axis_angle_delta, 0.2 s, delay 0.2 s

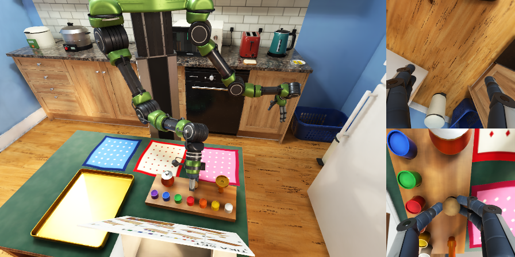R 661 -11 853, 0 0 -100, -90 43 0, 25, tips 0 -22 145, 12 19 146, -12 20 147. L 253 740 772, 0 0 -100, -100 0 0, 126, tips 0 75 145, 12 -74 147, -12 -74 147. Base. Camera 1105 -160 1534, -74 25 -63, 32 95 0

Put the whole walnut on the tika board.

right position: 0.0 0.1 -0.8; gripper: 1.0; thumb: 0.0 0.9 -0.2; index: 0.0 -0.6 -0.2; middle: 0.0 -1.0 -0.3
left position: 0.0 0.0 0.0
base: 0.0 0.0 0.0
